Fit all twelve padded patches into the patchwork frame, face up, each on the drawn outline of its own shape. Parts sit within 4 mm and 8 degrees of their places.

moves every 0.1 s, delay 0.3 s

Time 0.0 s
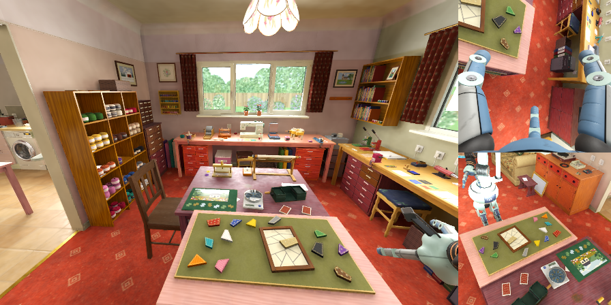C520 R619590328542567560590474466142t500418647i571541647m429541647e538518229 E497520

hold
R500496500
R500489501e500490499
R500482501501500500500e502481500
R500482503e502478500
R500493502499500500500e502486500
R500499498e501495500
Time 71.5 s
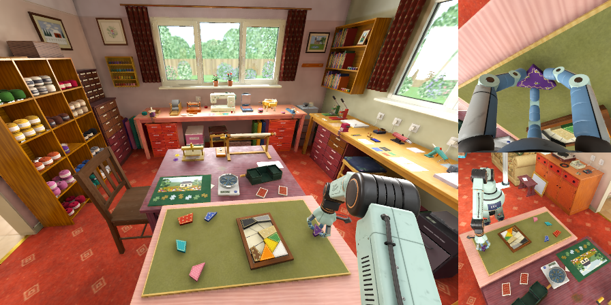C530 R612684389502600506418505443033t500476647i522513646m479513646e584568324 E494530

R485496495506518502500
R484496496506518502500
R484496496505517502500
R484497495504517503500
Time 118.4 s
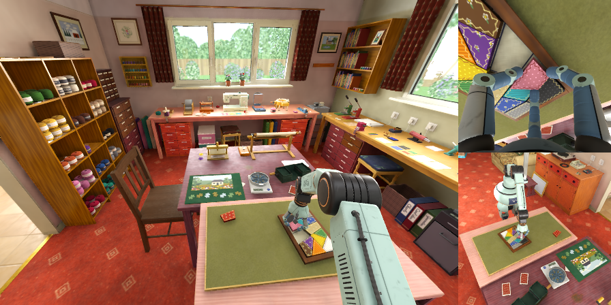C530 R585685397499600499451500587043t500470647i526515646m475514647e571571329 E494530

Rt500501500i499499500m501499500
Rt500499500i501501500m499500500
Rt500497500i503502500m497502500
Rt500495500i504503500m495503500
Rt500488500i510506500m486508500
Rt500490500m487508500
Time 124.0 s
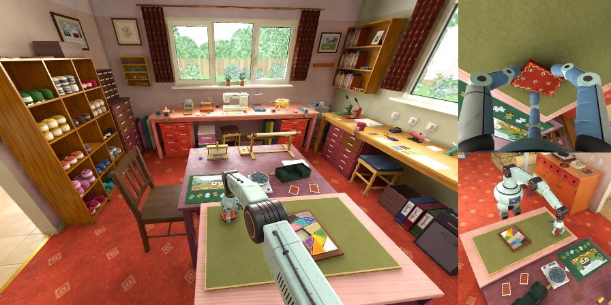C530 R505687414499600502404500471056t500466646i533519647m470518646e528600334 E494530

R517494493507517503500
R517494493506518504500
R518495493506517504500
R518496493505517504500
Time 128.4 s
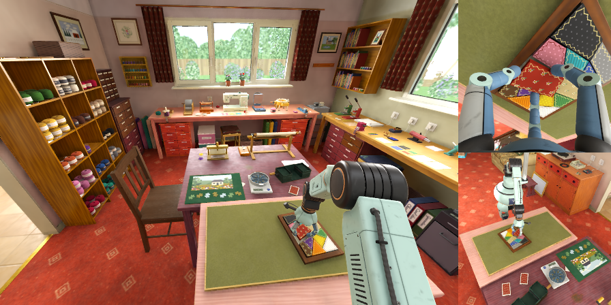C530 R589681384500600501591499542055t500466646i533519646m469518646e572559322 E494530

hold
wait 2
R499502499501501499500
R498503498501503499500
R498503498
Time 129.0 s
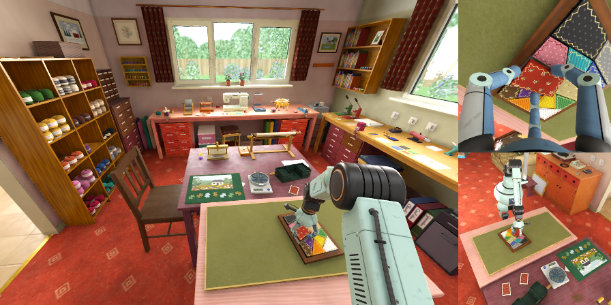C530 R589683384500600501591500541055t500466646i533519646m469518646e573561323 E494530

R499503500
R500504500
R500504500m505498499
R501503501
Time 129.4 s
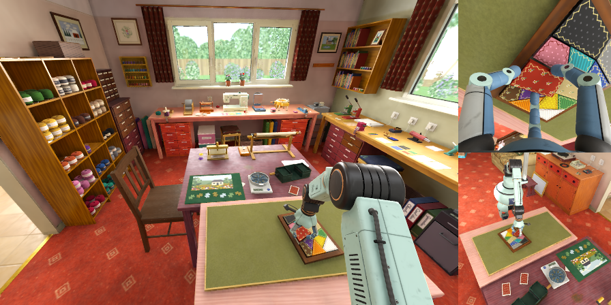C530 R588684384501600502592499538055t500466646i533519646m469518646e572560323 E494530

R502501501500501500500
hold
R501501500
R500501500
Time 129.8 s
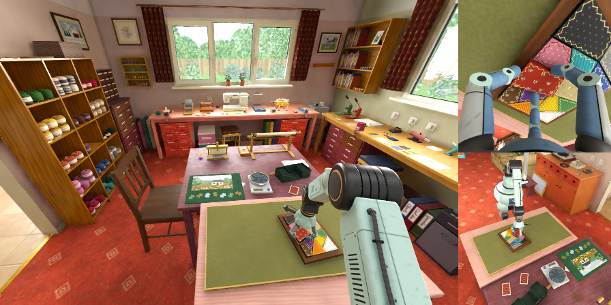C530 R588685384501600502592499538055t500466646i533519646m470518646e572562324 E494530

hold
hold
Rt500501500i498499500m502499500
Rt500499500i499500500m500499500
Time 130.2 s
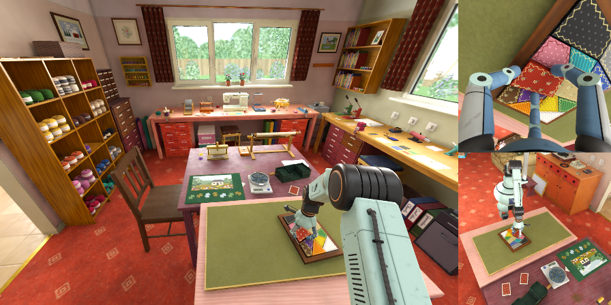C530 R589685384501600502593499538055t500466646i533519646m470518646e572562324 E494530

Rt500498500i502501500m498501500
Rt500496500i504502500m496502500
Rt500489500i509505500m491506500
Rt500486500i511506500m485508500
Ri507504500m485508499
Rm488506499
Rm496502500
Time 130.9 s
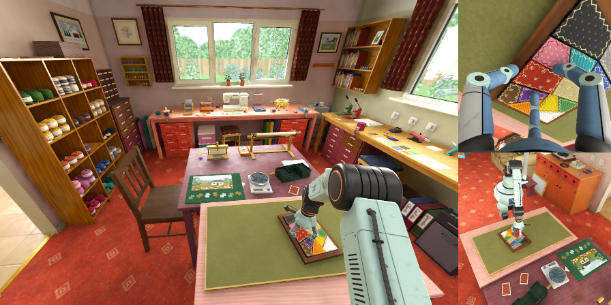C530 R589685384501600502593499538062t500462647i536521647m467519647e572562324 E494530

Rm502499501
R500495500m505498501
R501486500m504498500
R509477499502500499500
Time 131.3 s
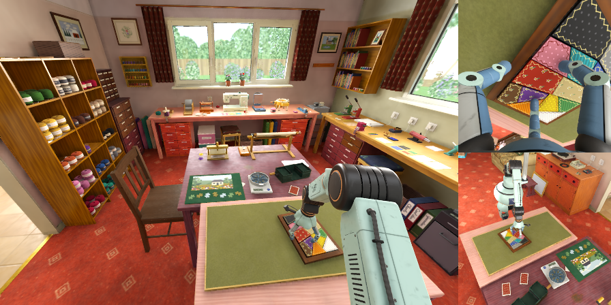C530 R589685384501600502593499538089t500450647i544525647m451528646e572562324 E494530

R522472496504500498500
R533471494506500496500
R541475492508500495500
R545481491509500494500
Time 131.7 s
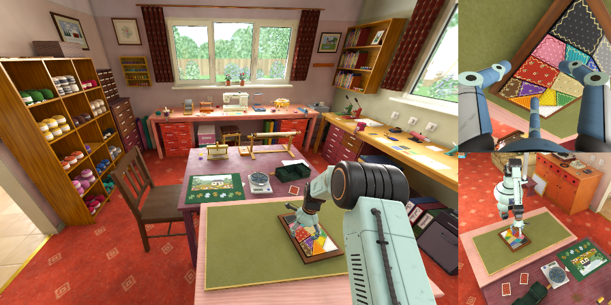C530 R591680384501600503593498538086t500450647i544525647m456526647e573558321 E494530

R546484491509500493500
R546487491509500493500
R547488491509500493500
R547490491509500493500
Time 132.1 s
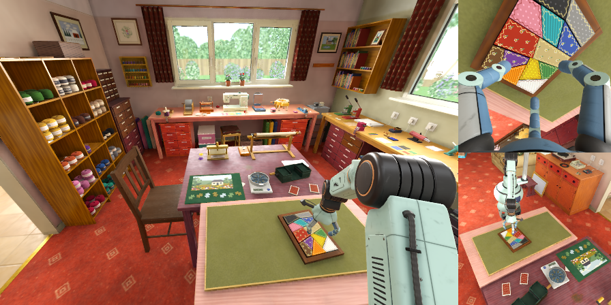C530 R608669381508599514592487537085t500450647i544525647m456526646e578549313 E494530

R547491491510500493500
R540493492508500494500
R530495494506500496500
R517498497504500497500
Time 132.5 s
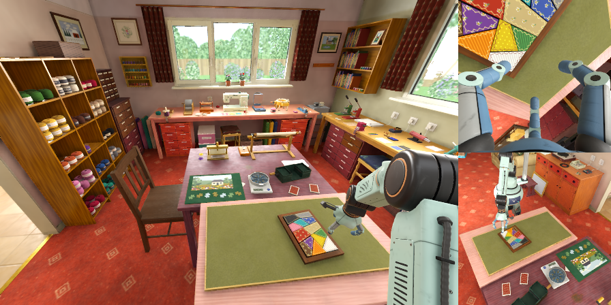C530 R629663377518594528590473534085t500450647i544525647m456526646e585545306 E494530

R508499498
hold
hold
hold
